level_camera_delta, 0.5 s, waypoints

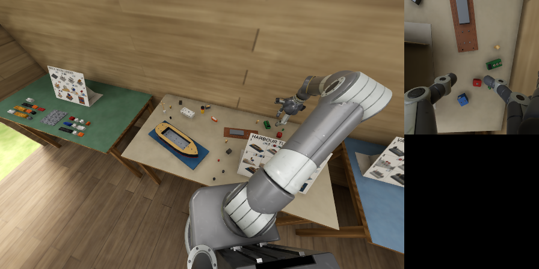R 497 702 617, -13 98 11, 32 -7 95, 54, tips 0 -42 176, 30 125 157, 0 35 178, -30 125 157. Base. Camera 927, 0 82 57, 100 0 0

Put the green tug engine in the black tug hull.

R516553550508576503492t500505500i500501500m500500500r500500500 B500500500
